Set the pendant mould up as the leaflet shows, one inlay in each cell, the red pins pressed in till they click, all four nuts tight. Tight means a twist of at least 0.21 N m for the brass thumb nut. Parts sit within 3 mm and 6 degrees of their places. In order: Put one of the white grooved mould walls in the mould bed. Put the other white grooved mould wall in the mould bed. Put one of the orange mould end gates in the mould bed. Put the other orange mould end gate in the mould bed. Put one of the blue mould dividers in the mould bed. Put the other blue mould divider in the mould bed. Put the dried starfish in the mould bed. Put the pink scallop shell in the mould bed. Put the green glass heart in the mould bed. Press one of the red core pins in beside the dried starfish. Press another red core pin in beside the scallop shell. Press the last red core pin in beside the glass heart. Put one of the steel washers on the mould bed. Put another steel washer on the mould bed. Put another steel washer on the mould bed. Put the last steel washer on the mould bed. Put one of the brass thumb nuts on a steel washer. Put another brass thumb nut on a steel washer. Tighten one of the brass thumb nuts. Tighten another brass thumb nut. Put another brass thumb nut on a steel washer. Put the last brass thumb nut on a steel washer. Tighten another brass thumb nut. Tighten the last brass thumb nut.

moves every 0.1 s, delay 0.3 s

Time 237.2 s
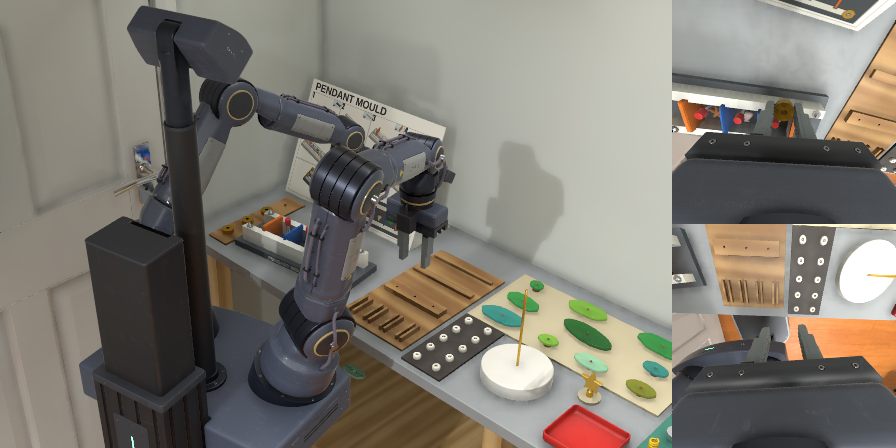C531 R536757640500600500579500439040e502677573 L506786717500600501581501441027e447690681

L501499496500501500500
hold
hold
L499499500
hold
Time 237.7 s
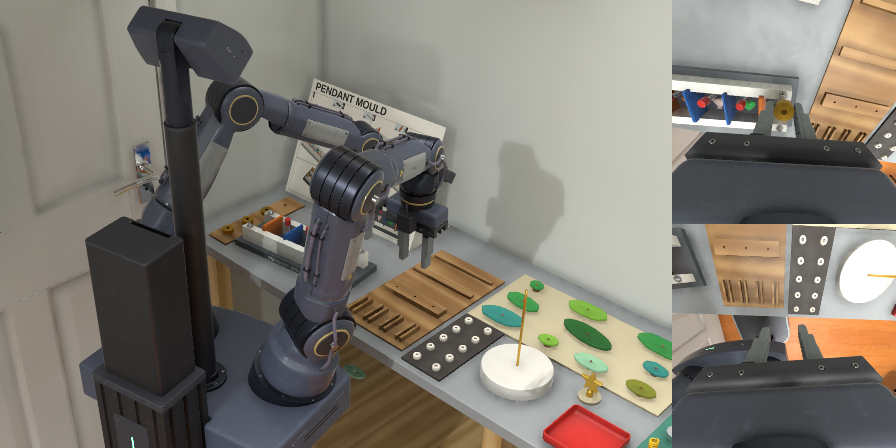C531 R536757640500600500579500439040e502677573 L511784708500600500579500438027e449690678

L498499500
hold
hold
L499499500
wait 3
L499500500
L499502500
L499504500
L499505500
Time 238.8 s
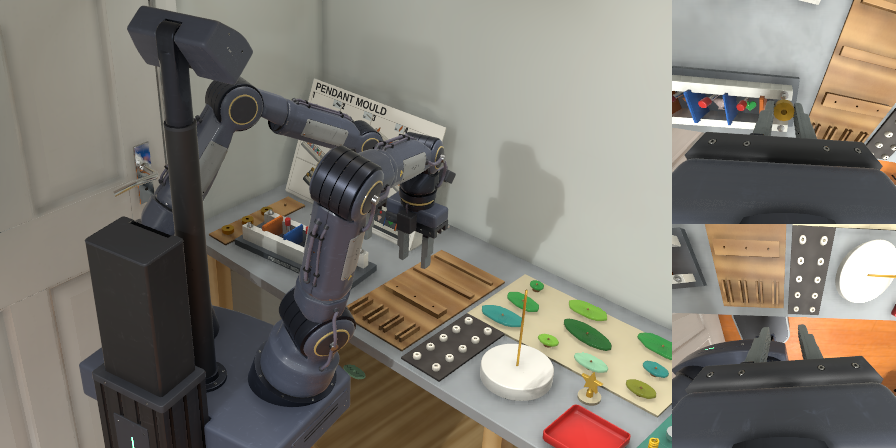C531 R536757640500600500579500439040e502677573 L511784709500600500579500438027e449690678

L499504500
L498504500
L498505500500500499500
L499505500
L499505500
